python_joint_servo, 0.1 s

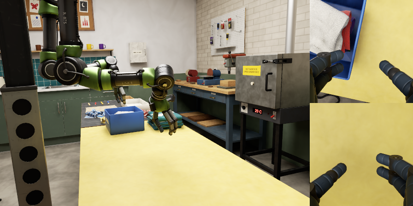R joints 30 -10 100 34 -105 47, 390 -322 951, 24 -5 -97, 20 -98 10, 46, tips 0 -32 146, 12 31 147, -12 31 147. L joints 7 -14 113 41 -96 82, 401 182 1011, 16 0 -99, -6 -100 0, 56, tips 0 37 145, 12 -35 146, -12 -36 147. Torso joints 845. Base. Camera -110 -1109 1227, 49 86 -17, 86 -50 -4
right.servo_j([0.532, -0.179, 1.753, 0.587, -1.828, 0.825])
right.gripper.move(0.046)
right.move_thumb(0.000, -0.032, 0.146)
right.move_index(0.012, 0.031, 0.147)
right.move_middle(-0.012, 0.031, 0.147)
left.servo_j([0.115, -0.247, 1.980, 0.714, -1.679, 1.439])
left.gripper.move(0.056)
left.move_thumb(0.000, 0.037, 0.145)
left.move_index(0.012, -0.035, 0.146)
left.move_middle(-0.012, -0.036, 0.147)
torso.move(0.845)
base.move(0.000, 0.000, 0.000)

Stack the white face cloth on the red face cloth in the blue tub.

right.gripper.move(0.047)
right.move_thumb(0.000, -0.033, 0.145)
right.move_index(0.012, 0.032, 0.147)
right.move_middle(-0.012, 0.032, 0.146)
left.servo_j([0.034, -0.302, 2.025, 0.713, -1.616, 1.520])
left.move_index(0.012, -0.036, 0.146)
